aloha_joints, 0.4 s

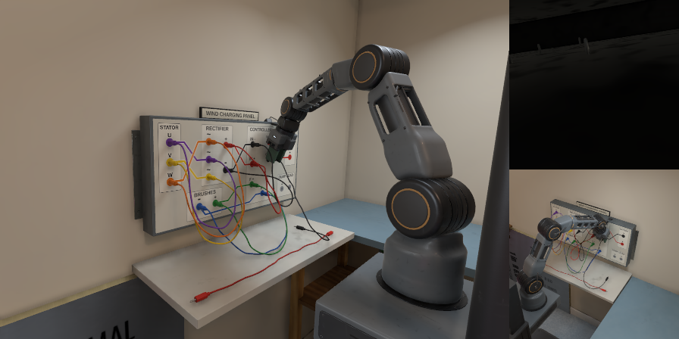R joints 20 21 87 11 48 -27, 589 -163 275, 42 0 -91, 2 -100 1, 27. Torso joints 503. Base. Camera -62 615 378, 69 -71 -15, -72 -70 3
[0.348, 0.371, 1.519, 0.191, 0.845, -0.469, 0.29, 0.503, 0.000, 0.000, 0.000]

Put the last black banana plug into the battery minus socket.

[0.400, 0.311, 1.517, 0.199, 0.944, -0.520, 0.22, 0.503, 0.000, 0.000, 0.001]
